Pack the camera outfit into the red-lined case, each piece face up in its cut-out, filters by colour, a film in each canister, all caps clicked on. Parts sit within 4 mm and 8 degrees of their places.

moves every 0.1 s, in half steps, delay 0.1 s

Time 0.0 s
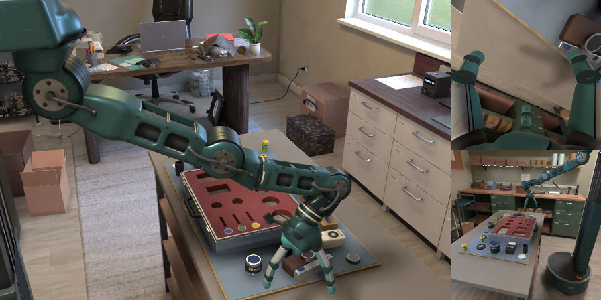C527 R539690464500600500593500537148t500416653i573542653m427542653e494609465

hold
R501500510501506498500t500506500i495497500m505497500
R504502524500514496500t500512500i490494500m510494500
R507504539501524494500i490494500m510494500
R507504554502532492500t500509500i491495500m509495500
R503502560502536492500t500506500i491495500m509495500
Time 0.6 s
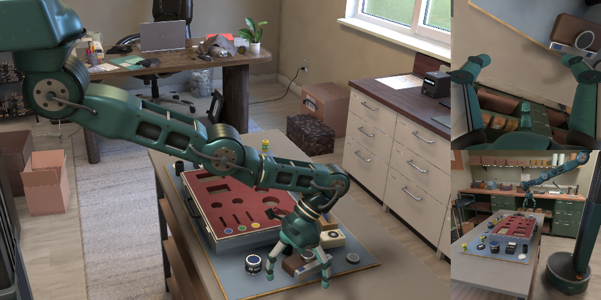C527 R540690470504600501597496524128t500427653i563536653m437536653e494608467

R498502562502536497500t500505500i491495500m509495500
R496502561504536498500t500505500i491495500m509495500
R496498561505538499500t500507500i491495500m509495500
R493500559504536500500t500508500i491495500m510495500
R493494559504536500500t500508500i490494500m510494500
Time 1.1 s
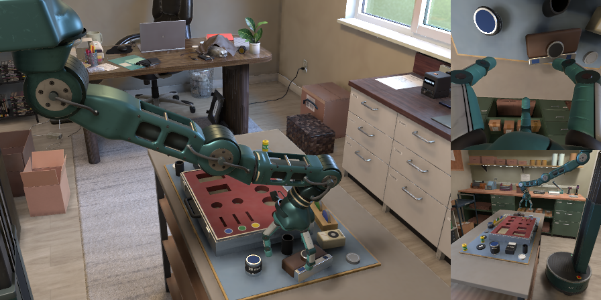C527 R539691487507600501599493489103t500437653i550529653m450529653e491611472

R486494557503538502500t500508500i490494500m510494500
R480494556501538505500t500508500i490494500m510494500
R478492552502536508500t500508500i490494500m509495500
R475490548501536510500t500508500i495497500m505497500
R477490547500536507500t500511500i496498500m504498500
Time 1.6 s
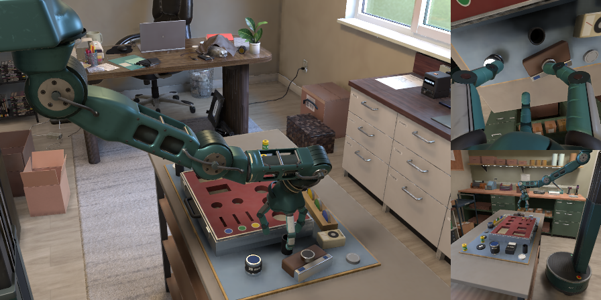C527 R534688503502600500588499453071t500450653i535520653m465520653e486617477

R484492546500536504500t500508500m501499500
R488492547499536502500t500508498i487492496m513492496
R491490546500538500500t500502500i499499500m501499500
R491490546500538500500t500505499i495497499m505497499
R492490544500538500500t500502500i506503501m495503501
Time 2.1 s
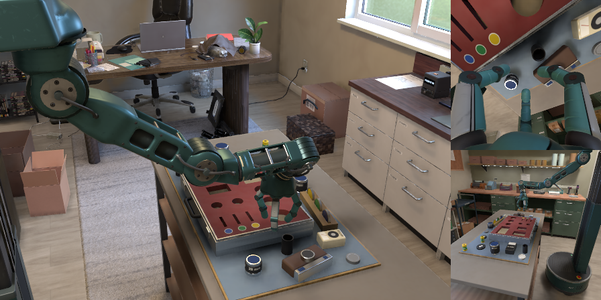C527 R530686516500600500567500426055t500460652i529517652m471517652e480623481

R489490542502536501500t500502500
R489488538503536499500
R489488538501538498500
R488488535500538500500
R489486530500538500500
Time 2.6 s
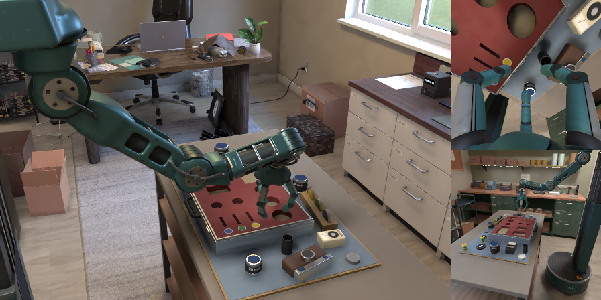C527 R528683526500600500541500409059t500462652i533519652m468519652e475628483

R488484528500538500500
R487484525500536500500
R487484522500536500500
R486484520500538500500
R484484518500538500500
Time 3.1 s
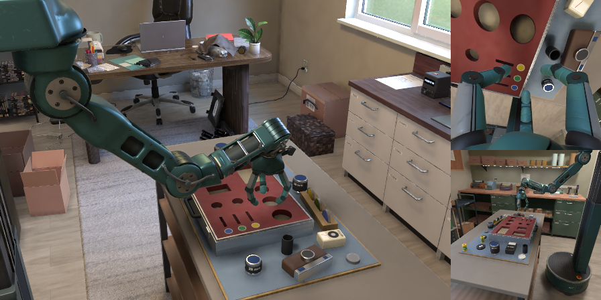C527 R524678533500600500503500400059t500462652i533519652m468519652e468634485

R482482515500538500500
R481480512500536500500
R481480507500536500500
R481480505500536500500
R483482501500532500500
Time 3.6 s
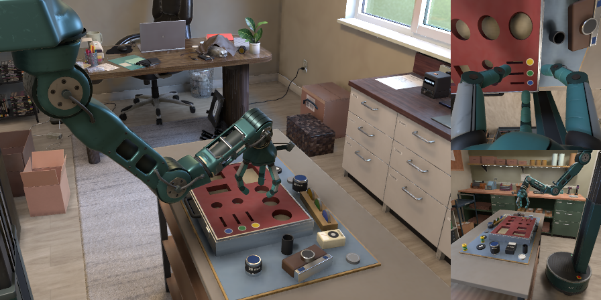C527 R519674536500600500472500404059t500462652i533519652m467519652e462637486

R484486500500526500500
R489492498498516499500
R496496500498506499500
hold
hold
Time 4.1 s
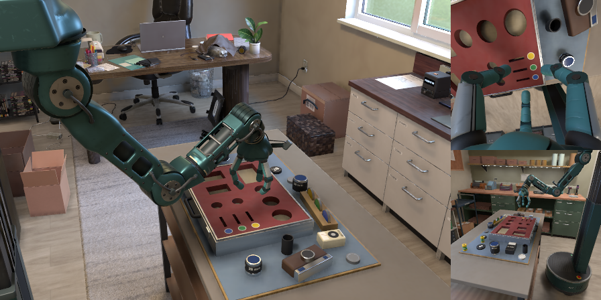C527 R516671536500600500456500410059t500462652i533519652m467519652e458639486

R508506495500504500500t500503500i498499500m502499500
R517514487500508500500t500504500i496498500m504498500
R530528478500512500500t500504500
R542540469500518500500t500504500i496498500m503498500
R552550461500524500500i497498499m503498499
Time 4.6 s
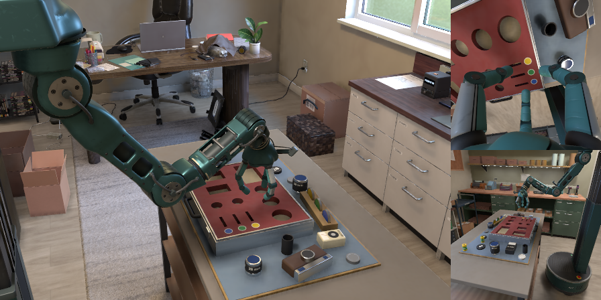C527 R521675533500600500450500413052t500466652i530517652m471517652e459639485

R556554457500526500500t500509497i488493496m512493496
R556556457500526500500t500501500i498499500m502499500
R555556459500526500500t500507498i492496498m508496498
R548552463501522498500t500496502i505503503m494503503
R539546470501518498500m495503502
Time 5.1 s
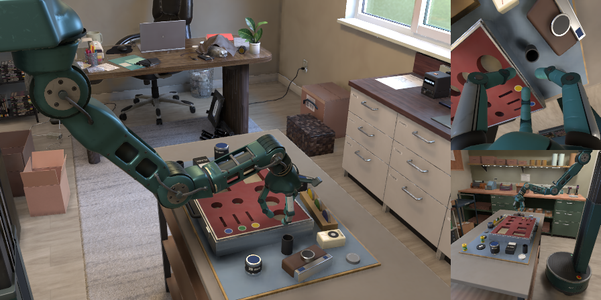C527 R536690522499600500431499428036t500473651i522513650m478513650e464637481

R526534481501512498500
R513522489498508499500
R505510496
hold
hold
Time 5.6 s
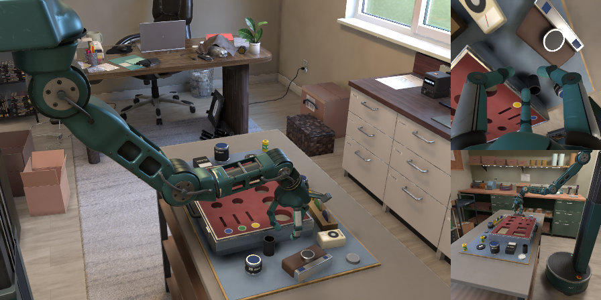C527 R541697518499600500425499434047t500468653i527516653m472516653e468635480

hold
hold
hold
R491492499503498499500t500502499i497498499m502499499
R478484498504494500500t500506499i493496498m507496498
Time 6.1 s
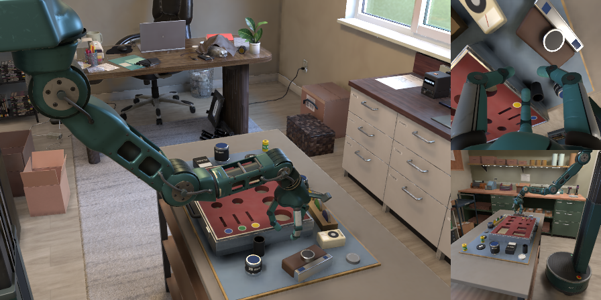C527 R541697518500600500425500433047t500468653i527516653m472516653e468635480

R457482493508490502500t500501499i498499499m502499499
R441486493510486503500t500504499i495497498m505497499
R433500490512484503500t500498501i503502501m498501501
R435512491512486503500
R451516492510490503500
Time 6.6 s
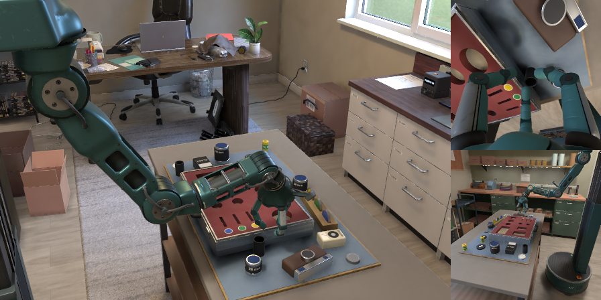C527 R527694516498600509433505426038t500472652i523513652m476514652e457643474

R472514497505492503500
R488508500502496501500
hold
hold
hold
hold
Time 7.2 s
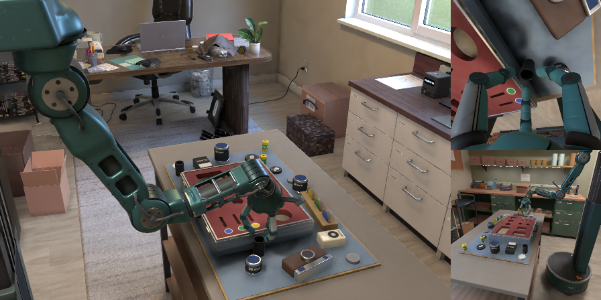C527 R522697516496599512437507423042t500470653i526515652m475515652e451647471

hold
hold
R494514499
R488526497
R489530496
R495528497
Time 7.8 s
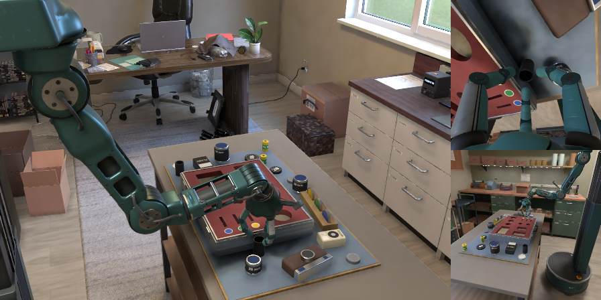C527 R520701515496599512437507423042t500470653i526515652m475515652e449648471

R500524500
R500520500
R500510500
R500504500
hold
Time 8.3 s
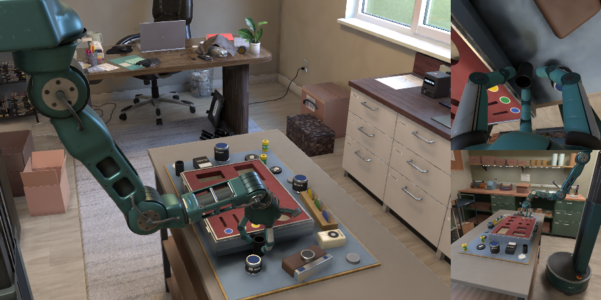C527 R520705515496599512437507423042t500470653i526515652m475515652e449648471

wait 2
Rt500505500i496497500m504498500
hold
Rt500505500
Rt500504500i496498500m504498500
Rt500503499i497498499m503498499
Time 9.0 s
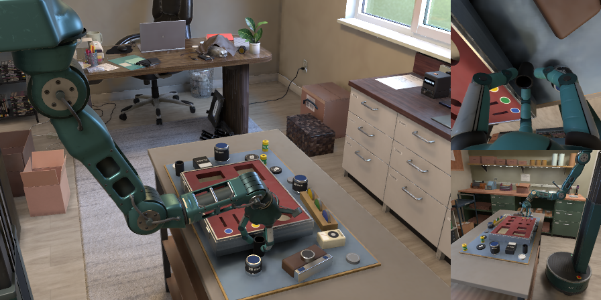C527 R520705515496599512437507423034t500475653i522513652m477513652e449648471

Ri497498498m504498498
Rt500505498i496498498m505497498
hold
hold
R500488500
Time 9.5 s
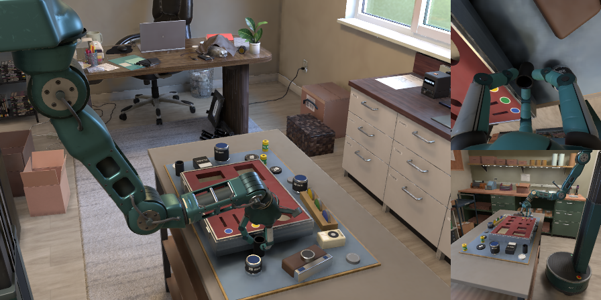C527 R520705515496599512437507423030t500476652i518511651m478512652e449648471

R500472500i497499499m506497498
R499450502
R497432505
R491422515500496500500
R481424528499492502500
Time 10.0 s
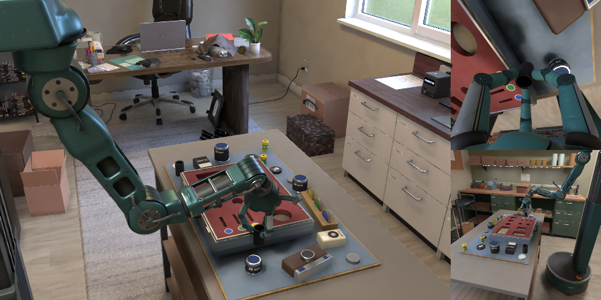C527 R519693516497599512437507423030t500476652i518510651m479512652e449648471

R467442543499488502500t500506498i497498499m507496498
R457462560500484500500t500505498m506497498
R449482572500482500500
R443496578500480500500i498499500
R442504580500478500500
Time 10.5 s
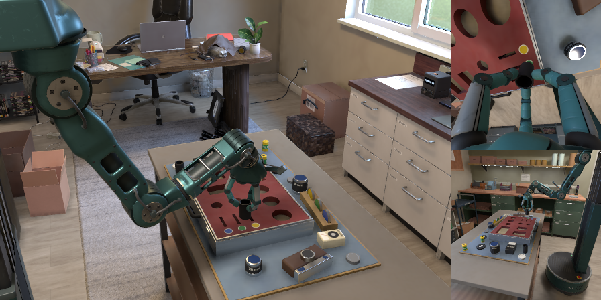C527 R509682531495599511448507415029t500476652i518510651m479512652e449647476

R443506578500480500500
R443508578500480500500
R445510576502480501500
R452514567502482501500
R463518553502486501500
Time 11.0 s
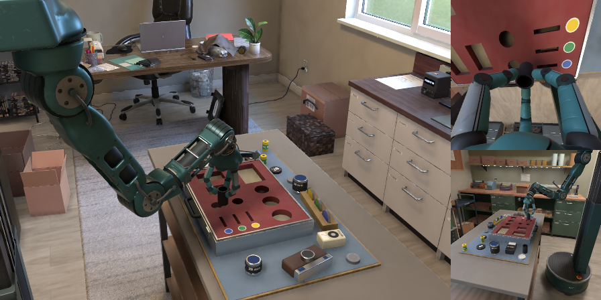C527 R492684553493599509466506406030t500476652i518511652m479512652e445645486

R475520534500492500500t500504499i497499499
R487518518500496500500
R496510507
hold
hold
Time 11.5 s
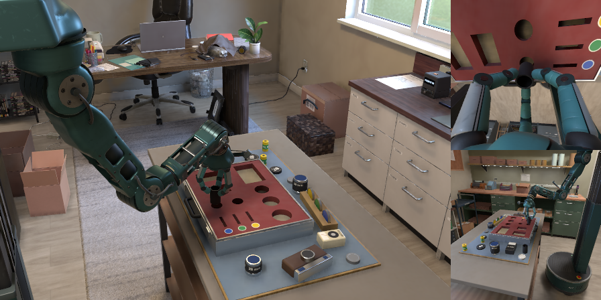C527 R489688558493599509470506405030t500476653i518510652m479512652e445645488

hold
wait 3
R500504500
R502508501
R503510502500498500500
R503508502
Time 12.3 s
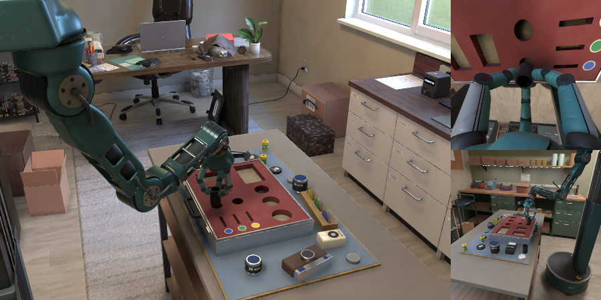C527 R489689559493599509471506405030t500476653i518510652m479512652e445645488

R502508501
R500506500
R500508500
R500512500
R500516500i496499498m505497498
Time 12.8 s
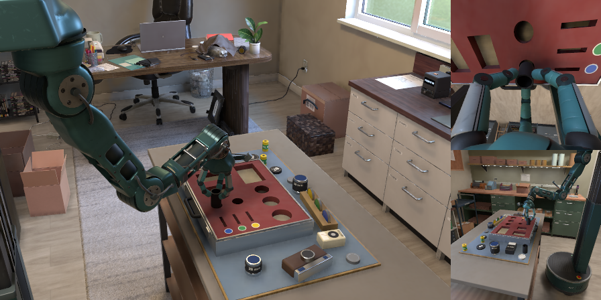C527 R489691559493599509471506404030t500476653i518510652m479512652e445645488

R500520500
R500522500
R497524498500500500500
R497516501i497499499
Ri497499499
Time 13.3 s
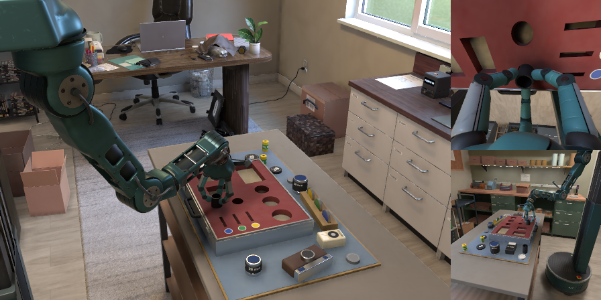C527 R489697559493599509471507405029t500476653i518510651m479512652e444645488

Ri497499499
Ri497499499
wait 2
Rt500502499i499500499m502498499
Rt500499500i499500500m501500500
Ri501500500m499501500
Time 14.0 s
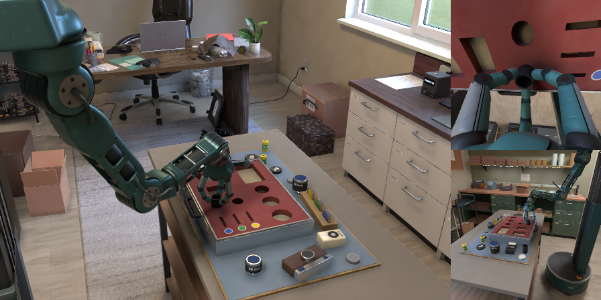C527 R489697559493599509471507404030t500476653i518510651m479512652e444645488

Rt500498500i502501500m498501500
Rt500498500i502501500m498501500
Rt500497500i503502500m497501500
Rt500497500i504502501m498501500
Ri504502501
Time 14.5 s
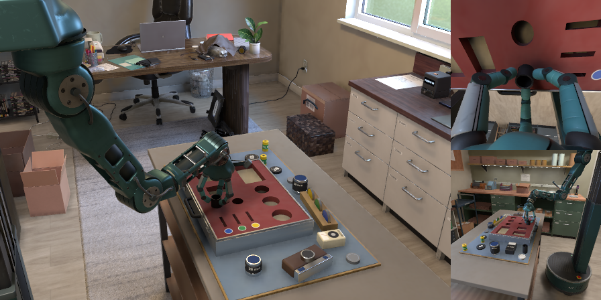C527 R489697559493599509471507404035t500473653i520512651m476514653e444645488

Ri503502501
hold
hold
hold
R500486500
R501472498
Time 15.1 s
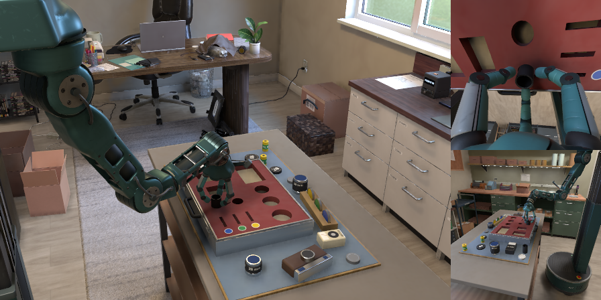C527 R489696559493599509471507404041t500471653i524514652m475514653e444645488

R508454491500502500500
R517442480497504501500
R533442461497508501500
R546454446497512501500
R557470432496514500500
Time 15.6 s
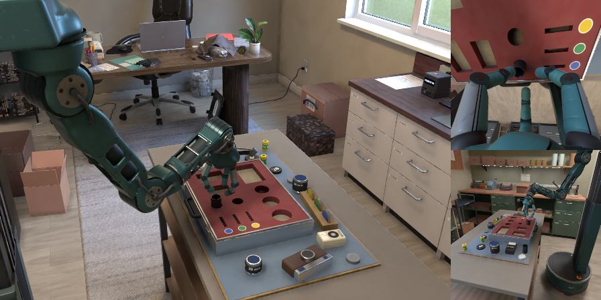C527 R494683553493599509467506406041t500471653i524514652m475514653e446645487

R564482424495516497500
R566488421495516497500
R564490422494516499500
R565488423496516500500
R565488423497516498500
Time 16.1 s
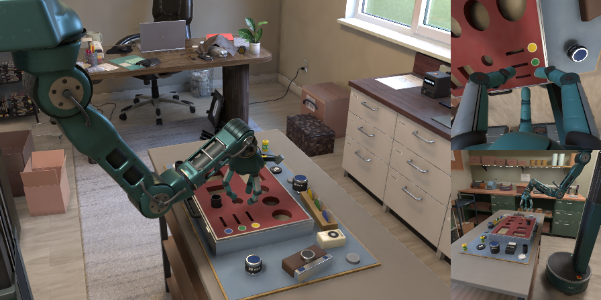C527 R511679532496600505453503412041t500471653i524514652m475514653e452644481

R566490421495516497500
R565490423495516497500
R565488423495516497500
R563490423495516497500
R559490430495514497500
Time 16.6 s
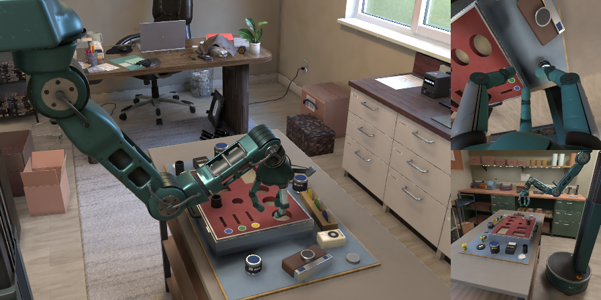C527 R529676511498600502441501420041t500471653i524514652m475514653e461641475

R550492441497512498500
R536494459498510499500
R523496474498506499500
R510498487
hold
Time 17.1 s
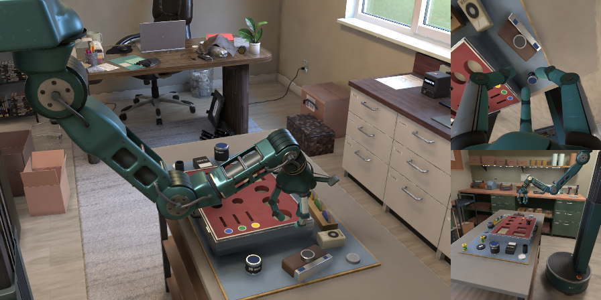C527 R540674499500600500434500425041t500471653i524514652m475514653e468638470

R499500502
hold
hold
hold
B500500502
B499500508
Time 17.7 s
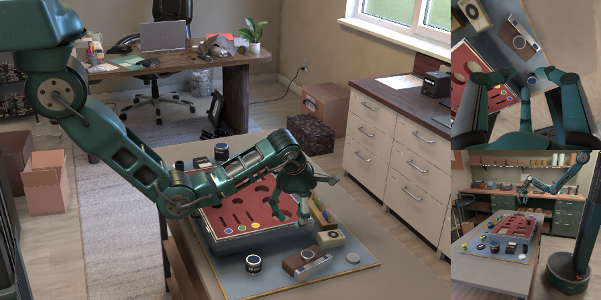C527 R540674499500600500434500425041t500471653i524514652m475514653e468638471

B498500518
B496500528
B495500537
R496500502 B494500546
B493500553
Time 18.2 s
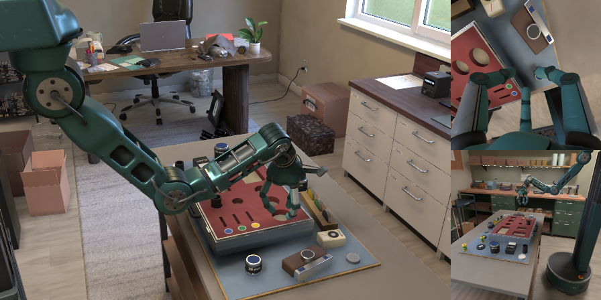C527 R531674514500600500443500418041t500471653i524514652m475514653e463638477

R499500502 B492500560
B491499566
R499498502 B491499572
B490499575
B490499578
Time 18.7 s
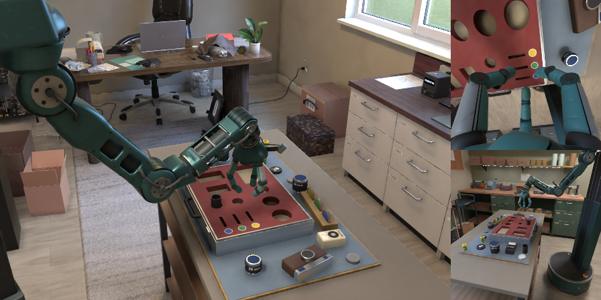C527 R510674540500600500462500407041t500471653i524514652m475514653e453638488

B489499581
B489499581
B489499582
B490499580
B490499578
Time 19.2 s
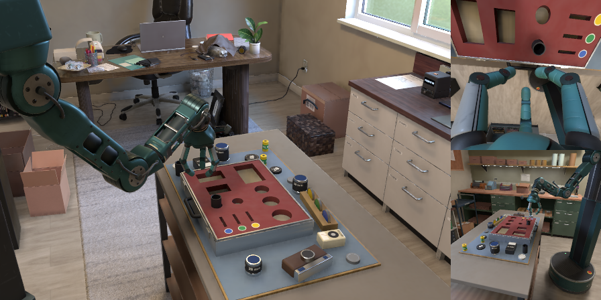C527 R469674568500600500495500400041t500471653i524514652m475514653e431638501

B490499575
B491499571
B492499565
B492499558
B493499551
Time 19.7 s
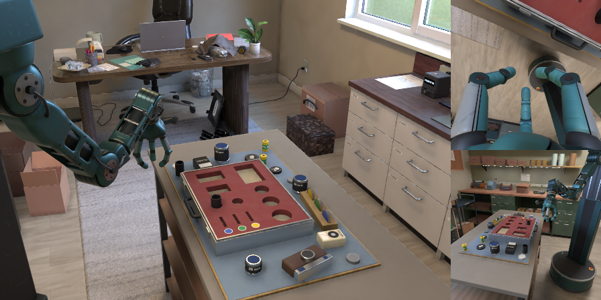C527 R432674580500600500521500402041t500471653i524514652m475514653e413638505

R503500499 B494500544
B495500535
B497500526
B498500517
R504500500 B499500509
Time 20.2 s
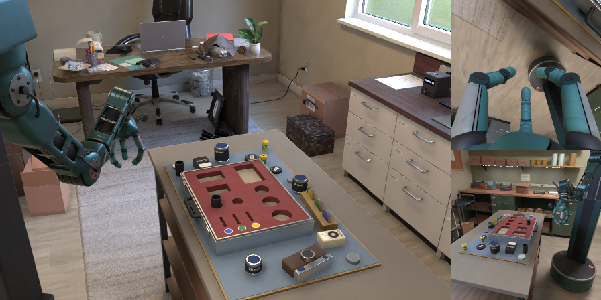C527 R415674582500600500533500405041t500471653i524514652m475514653e404638505

B503500504
B510500505
R499502502 B518500509
B525500515
B533500520
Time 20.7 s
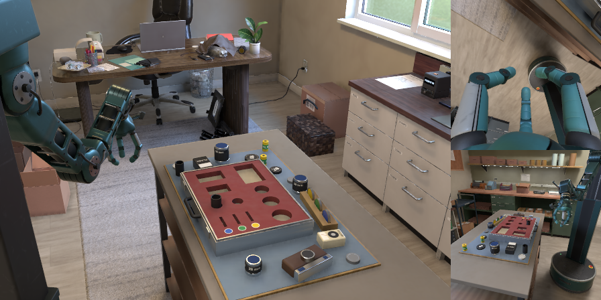C527 R412674588500600500535500406041t500471653i524514652m475514653e403638512

B540501524
B547501528
B553501530
B557502532
R498502503 B561502535
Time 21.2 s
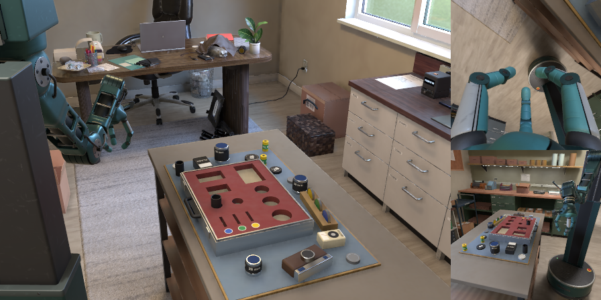C527 R399674616500600500544500410041t500471653i524514652m475514653e398638539

B566502536
B569502537
B571503539
B572503540
B572503539
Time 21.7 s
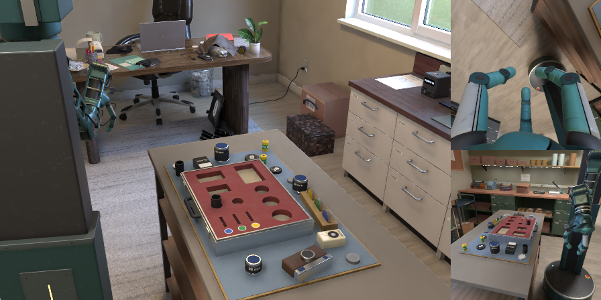C527 R378674650500600500556500417041t500471653i524514652m475514653e388638569

B571503538
B569503537
B566502535
B563502534
B560502533
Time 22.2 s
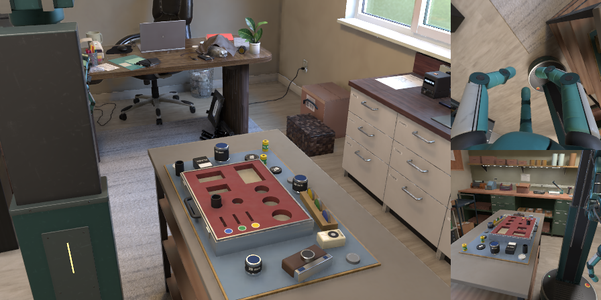C527 R347674686500600500568500426041t500471653i524514652m475514653e368638612

B554502530
B548502525
B542501522
B535501517
R504498498 B528501514
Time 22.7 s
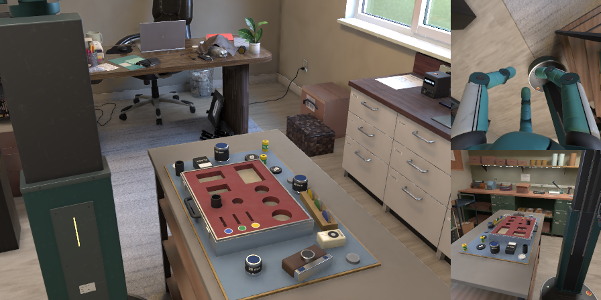C527 R327674705500600499574500433041t500471653i524514652m475514653e355638631

B520501511
B512501506
hold
R503496495 B501501497
B500501491
